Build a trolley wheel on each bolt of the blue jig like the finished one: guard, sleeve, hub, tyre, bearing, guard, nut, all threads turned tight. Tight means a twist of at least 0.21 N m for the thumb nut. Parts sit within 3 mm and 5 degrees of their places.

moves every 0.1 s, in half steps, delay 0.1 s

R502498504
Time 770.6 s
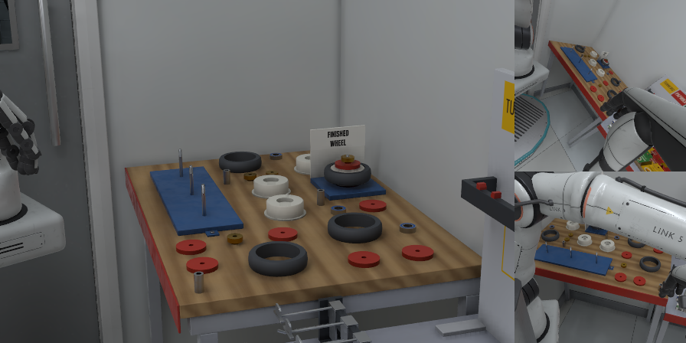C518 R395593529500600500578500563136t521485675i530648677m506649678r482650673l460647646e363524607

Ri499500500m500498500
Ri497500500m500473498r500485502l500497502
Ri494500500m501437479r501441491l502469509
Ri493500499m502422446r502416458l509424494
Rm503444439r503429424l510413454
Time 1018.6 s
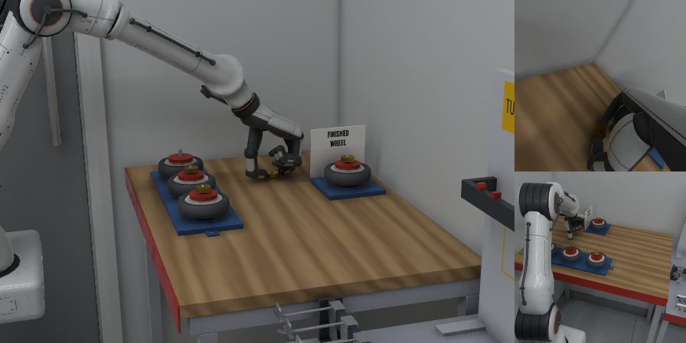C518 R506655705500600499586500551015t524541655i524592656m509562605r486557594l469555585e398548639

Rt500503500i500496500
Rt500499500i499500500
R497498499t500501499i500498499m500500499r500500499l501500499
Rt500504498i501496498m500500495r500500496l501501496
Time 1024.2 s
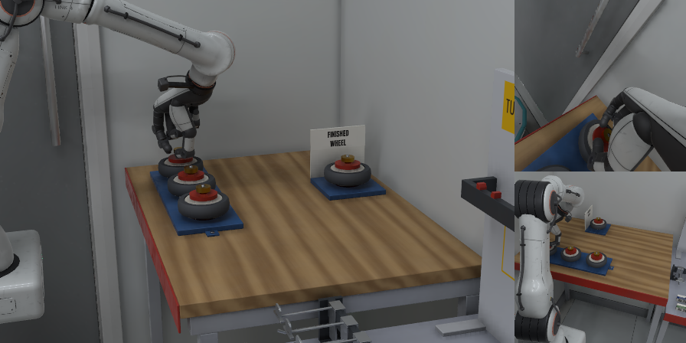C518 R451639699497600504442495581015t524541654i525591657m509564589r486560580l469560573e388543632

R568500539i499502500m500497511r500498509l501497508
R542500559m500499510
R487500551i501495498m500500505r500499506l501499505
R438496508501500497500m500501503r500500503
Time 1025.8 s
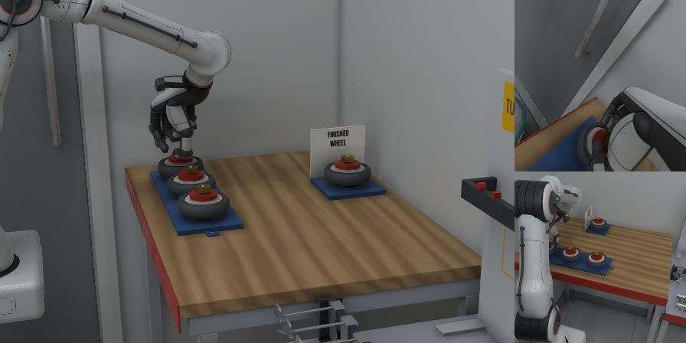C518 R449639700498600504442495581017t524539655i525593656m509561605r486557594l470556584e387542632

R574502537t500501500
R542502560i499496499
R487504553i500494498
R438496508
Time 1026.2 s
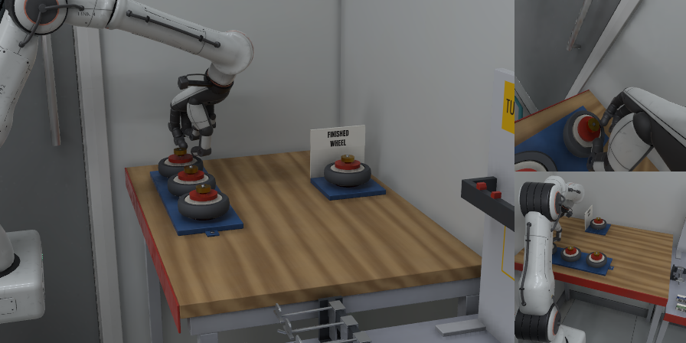C518 R459640707496600503441495581015t525541654i524593657m509561605r486557594l470556584e397547637

R425494460i500499500
R459496437i500500501
R508498447t505508498
R559500491
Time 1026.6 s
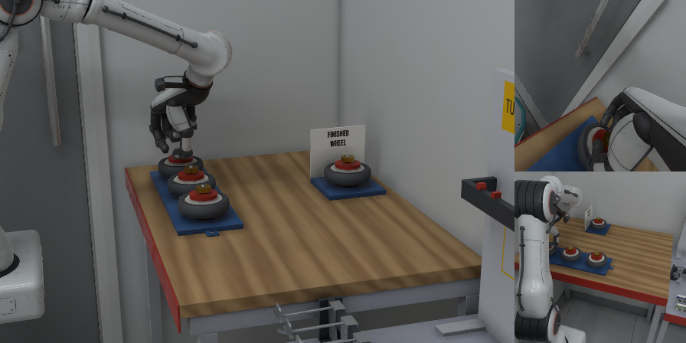C518 R449639700498600504442495581016t524540655i524593657m509561605r486557594l470556584e387542632

R572502537t500500501i500500499
R540502559t500499500
R485502552t499499500i500494497
R438496508i500499500
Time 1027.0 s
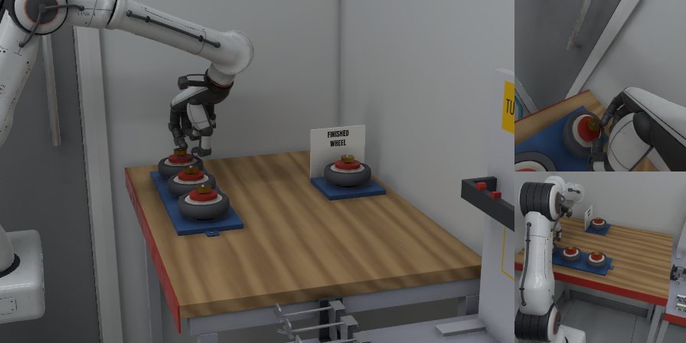C518 R459640707496600503442495581016t525540655i524594656m509562605r486557594l470556584e397547637

R425494460
R458496435t505503500
R508500447t506508498
R559500491
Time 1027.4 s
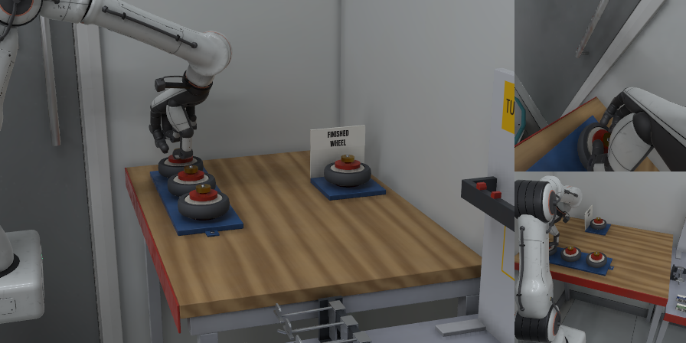C518 R449639700498600504442495581017t524539655i524593657m509561605r486557594l470556584e387542632

R572502537t500501500
R540502559
R485502552t499499500i500494498
R437496509i500498499
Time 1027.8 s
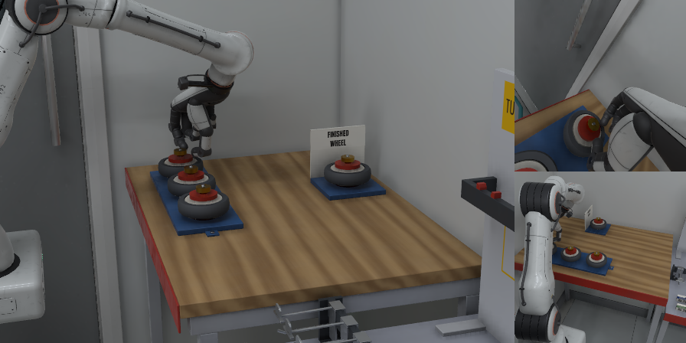C518 R459640707496600503442495581015t525541655i524594657m509562605r486557594l470556584e397547637

R425494460i500499500
R458496435
R508498447t506508498
R559500491t502503500
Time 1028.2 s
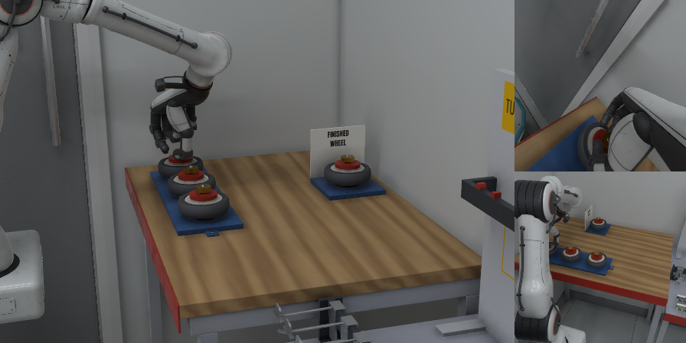C518 R449639700498600504442495581017t524539654i524593657m509561605r486557594l470556584e387542632

R572502537t500501500
R542502560
R485504552t499499500i500494498
R436498507i500499499
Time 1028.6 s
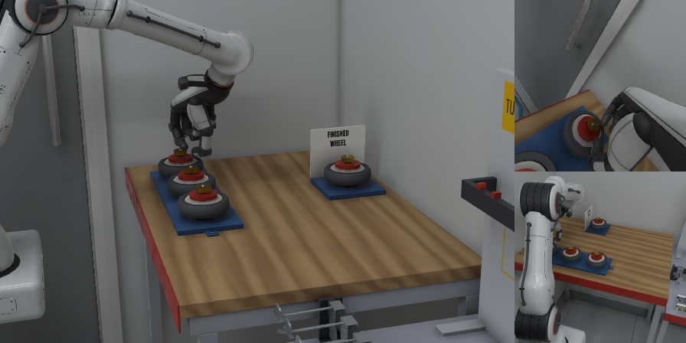C518 R459640707496600503442495581015t524541654i524593657m509561605r486557594l470556584e397547637

R425494460
R459496437t505503500
R508498447t506508498
R558500489
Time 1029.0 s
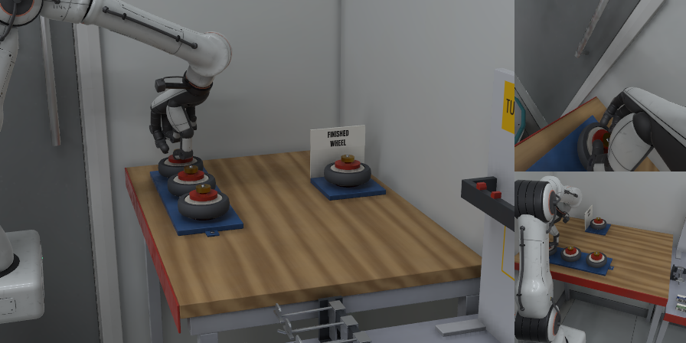C518 R449640700498600504442495581017t524539655i524593656m509561605r486557594l470556584e387543632

R574502537t500501500
R542502559
R484504550t499499500i500495499
R437496509i500499500
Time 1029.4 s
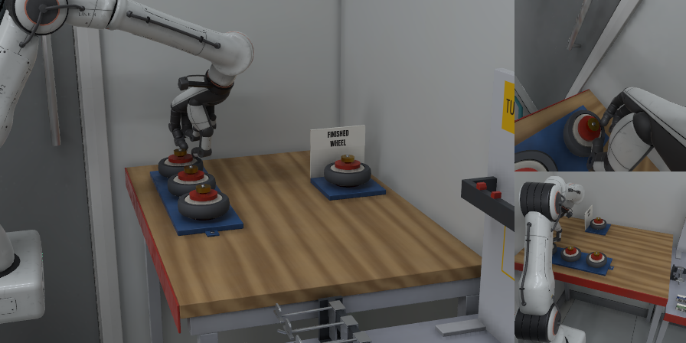C518 R459640707496600503442495581015t525541655i524593656m509561605r486557594l470556584e397547637

R425494464
R457496455
R500500474t506508498
R531500496t503505499
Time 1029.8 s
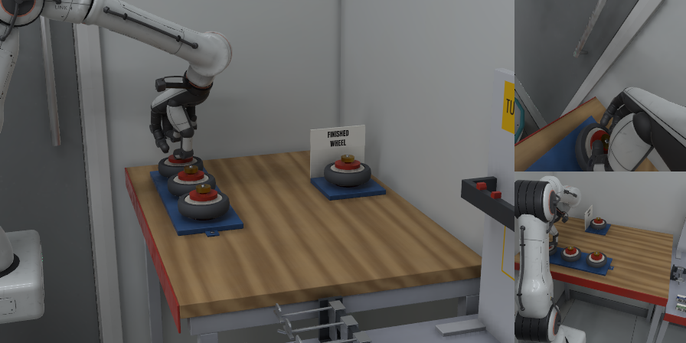C518 R449640702498600504442495581017t524539655i524593656m509561605r486557594l470556584e388543633

R527500508t501501500
R515500509t499500500
hold
Rt499499500
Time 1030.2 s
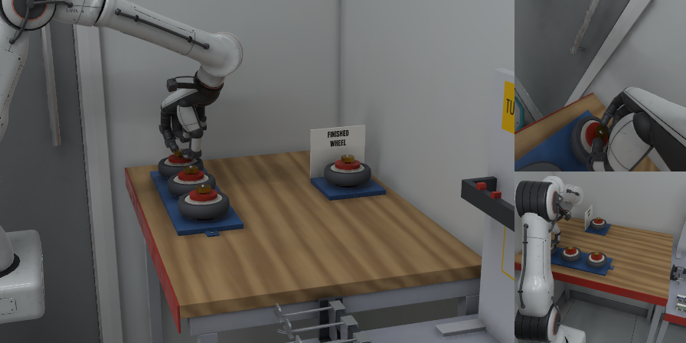C518 R454640704497600504442495581015t525541654i524593656m509561605r486557594l470556584e392545635

hold
R496498495
R484496487
R471494477
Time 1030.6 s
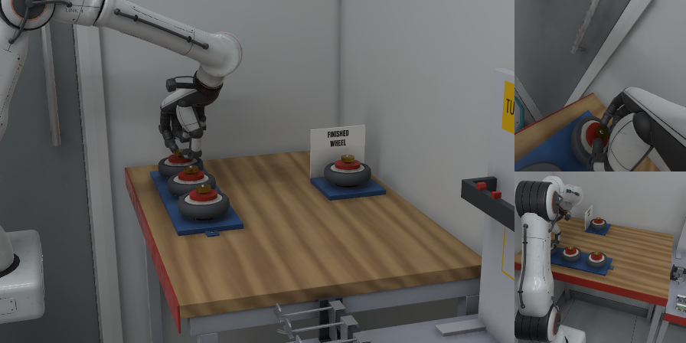C518 R454640703497600504442495581016t524540654i524593656m509561605r486557594l470556584e392545634

R479494470
R503496475
R544498506
R568500539
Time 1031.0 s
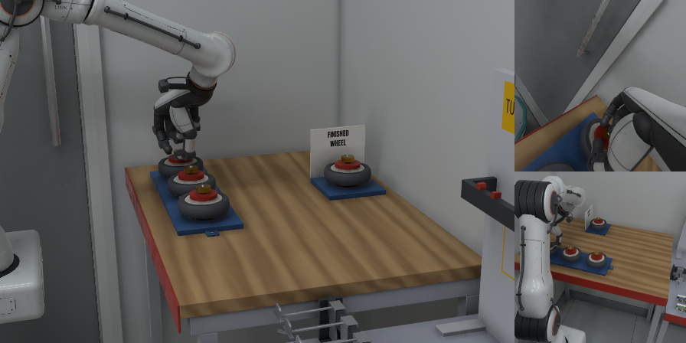C518 R452639698497600504442495581016t524540654i524593656m509561605r486557594l470556584e388543632

R541502557
R484504550i500495499
R437498509i500499500
R425494464
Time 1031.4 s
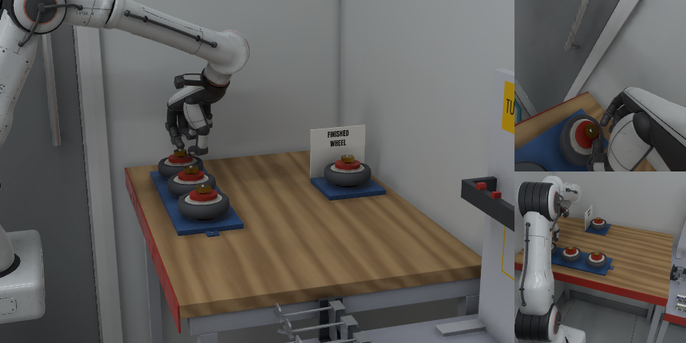C518 R455640709496600503441495581017t523539654i524593656m509561605r486557594l470556584e396547637

R457496455
R501500476t506509498
R531502496
R529504507t500501500
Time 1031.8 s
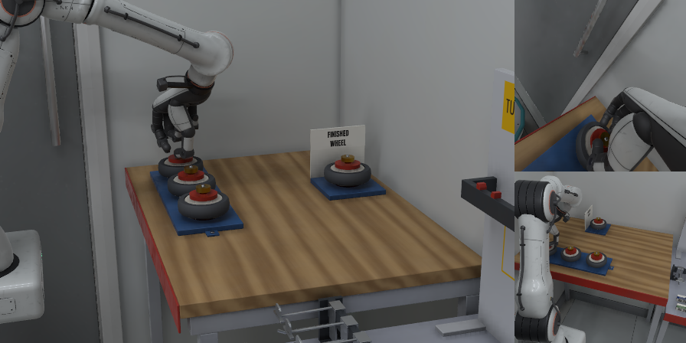C518 R451639702497600504442495581015t525541654i524593657m509561605r486557594l470556584e388543633

R515502509
R503500503
hold
hold
Rt500504500i501495500
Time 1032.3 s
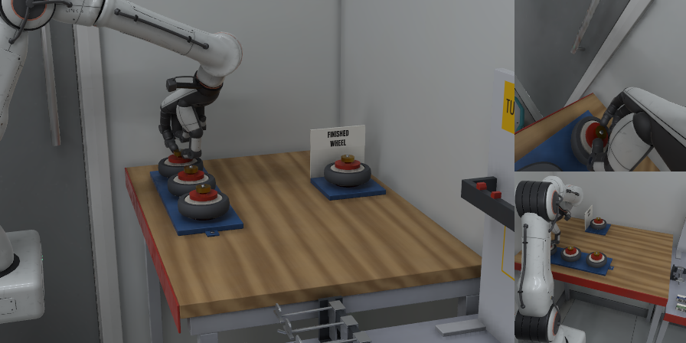C518 R454640703497600504442495581015t524541654i524593657m509561605r486557594l470556584e392545635

hold
Rt500499500i501495500
Rt500502499i500497498m500500499
Rt501511495i502489494m500500496r500501497l500500497
Rt502520491i503482490m500499495r500500496
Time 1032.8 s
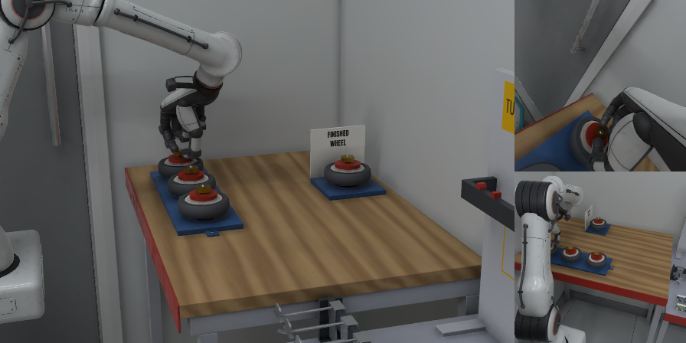C518 R454640703497600504442495581013t524542654i525589657m509561605r486557593l470556584e392545634

R498498496500506500500t502521491i503481490m500500495r500500496l501501496
R500496496500520500500t502521491i504480490m500500495r500500496l501501496
R500496496502536499500m500500495r500500496
R500496496502552499500t503520492m500500496r499500496l500501497
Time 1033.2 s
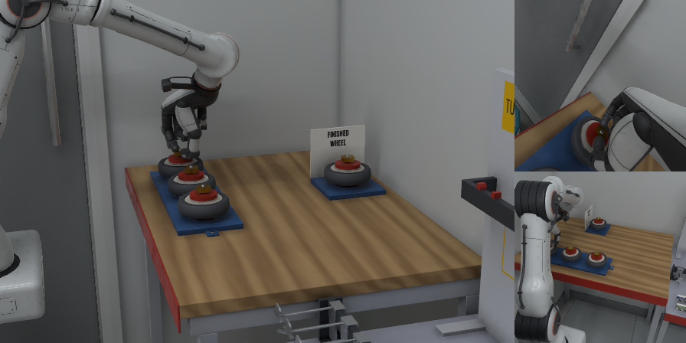C518 R454640703497600504451495587009t524545653i525588655m509561598r486557588l470557579e390544633

R500496496499564498500m500500496r499501496l500501497
R500496494499568498500m500500496r500501496l500501497
R498496494501566497500m500500496r500501496l500501497
R498496494501566497500
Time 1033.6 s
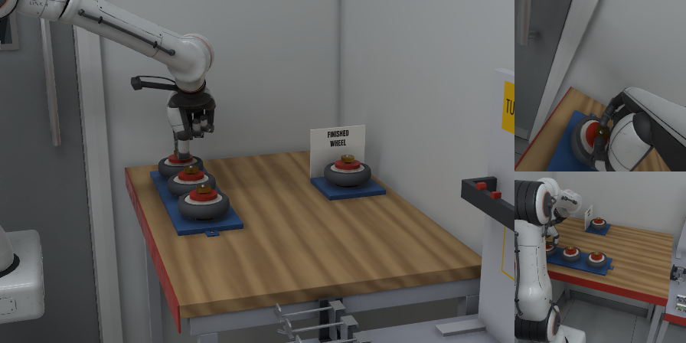C518 R454640703498600504495496600008t523545654i527588655m509561593r486558583l469558575e378539627

R498496494500564496500i502481491m500502498r499501497l500501498
R497496497500558496500
R498496494500554496500t505520492m500502498r500502498
R498496494499546498500
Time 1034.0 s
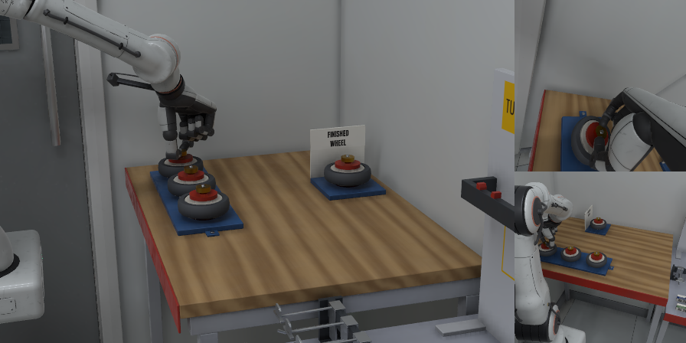C518 R454640703501600504540496592009t522545654i526588656m509563590r486559580l469559573e364537621

R497496497499538498500
R497498497499536498500
R498498496499534498500t506519491r499501499l500500499
R498496496499532498500
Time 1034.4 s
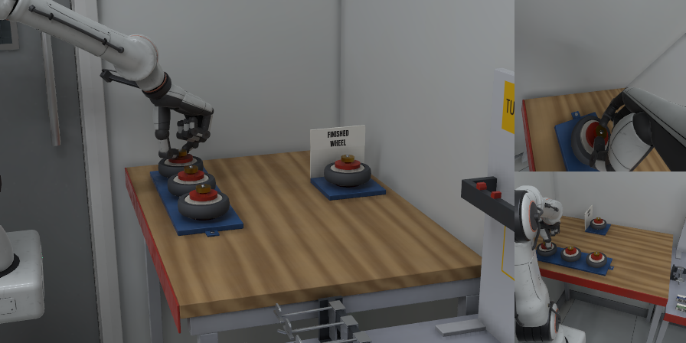C518 R454640702502600504565496576009t522546654i526588656m509564589r486560580l469559573e358537618

R497496497499530498500
R497498497499530498500
R497498497499532498500
R497496497499532498500
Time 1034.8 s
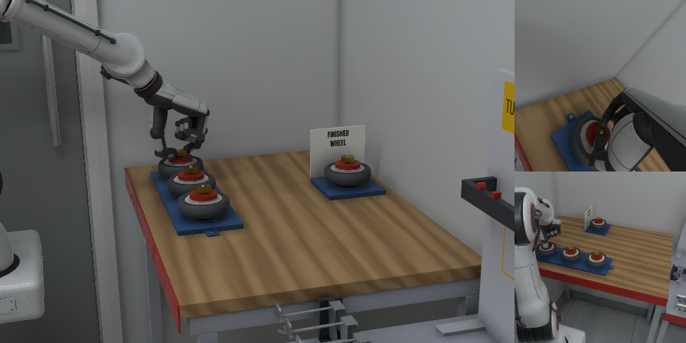C518 R454640702503600503580496560009t523546654i526588656m509564589r485561579l468559572e356537616

R497498497499534498500
R498498496497536499500
R498498496497538499500
R497498497497548499500
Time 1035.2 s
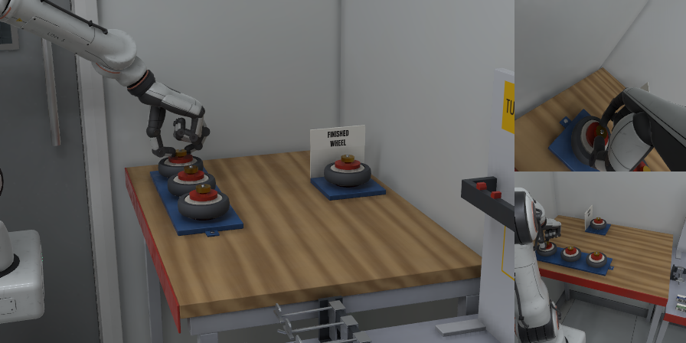C518 R454640702504600502593496538009t523546653i526588656m509564589r485561579l468559572e356537616

R497496497499558498500
R497496497499564498500
R497498497497566499500
R497498497497544499500
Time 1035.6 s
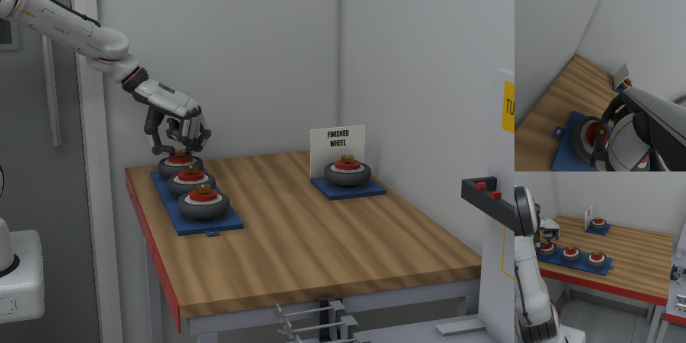C518 R453640702504600501600496496009t522546653i526588656m509564589r485561579l468559572e360537620

Rt508519492r500501500
hold
R498498496500500500500
hold
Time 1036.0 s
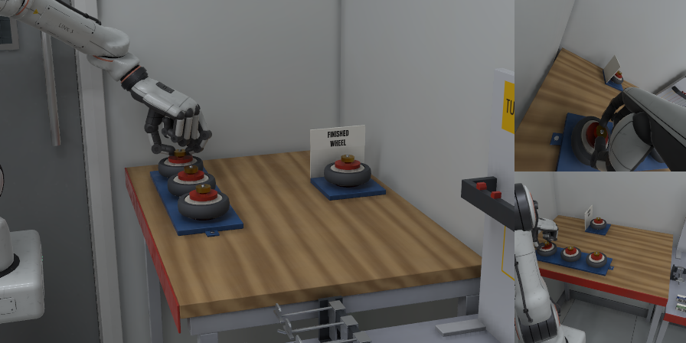C518 R453640702505600499599495484009t521546653i526588656m509564589r486561579l468559572e363537624

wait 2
Rt510519492
Rt507513495i502487494
R498498496500500500500t501503499i500497499
R499496498t500499500i500501500
R499488498500500500500t500499500
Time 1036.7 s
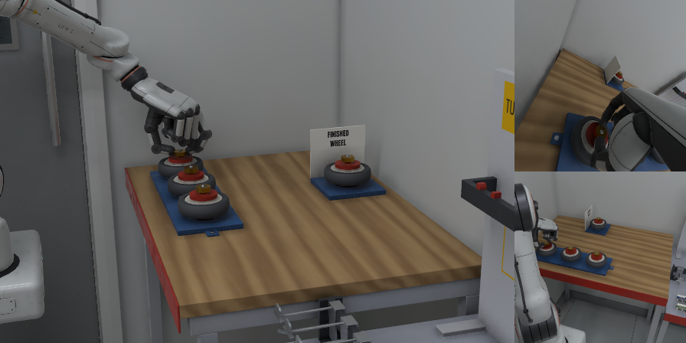C518 R453640702504600500599496485009t521546654i526588657m509564589r486561579l468559572e363537624

R498478496t501498500i500501500
R498462496t500498499i500502499
R499452498t500495500i499506500m500499504r500499502l500499502
R499438498t502495501m500498509r501495505l502496504
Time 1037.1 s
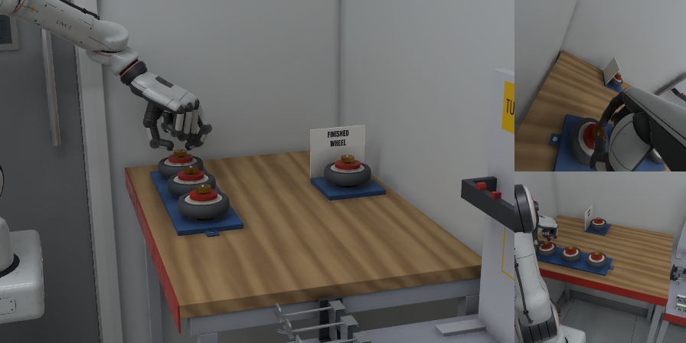C518 R453636702505600500599496486012t521543653i526590657m509564589r486561579l468559572e362537622

R499432498i498503500m500497511r500499507l501499506
R499430498t502498501m500499510r500499505l501499504
R502436499m500500507r499502507l501499508
R502452499m500501505r500498507
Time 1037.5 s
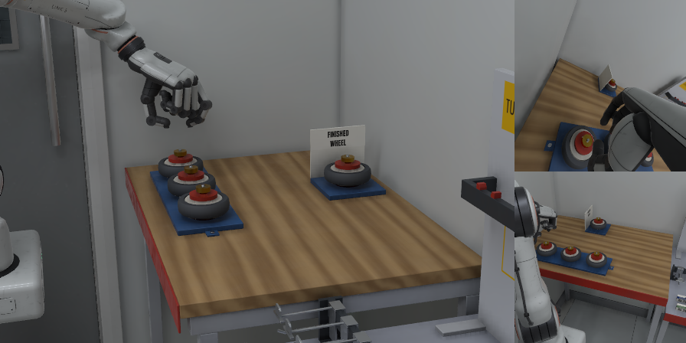C518 R453622702505600500599495485018t523538654i524595656m509561600r486559586l469557577e359537619

R499472498t501500500r500498507l501499505
R499488498l500500502
hold
hold
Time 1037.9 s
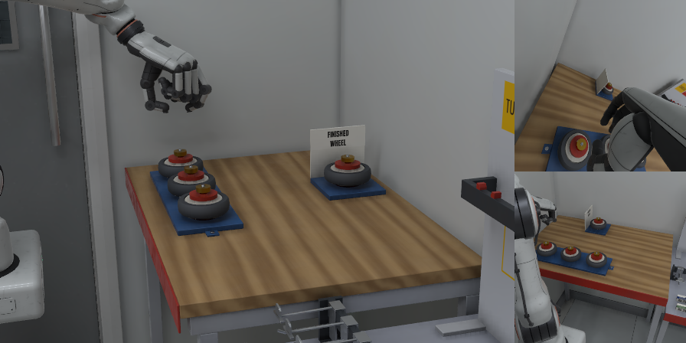C518 R453615702505600500599495486019t524538655i524595656m509562605r486557593l470555584e359537618

hold
hold
hold
R501498497
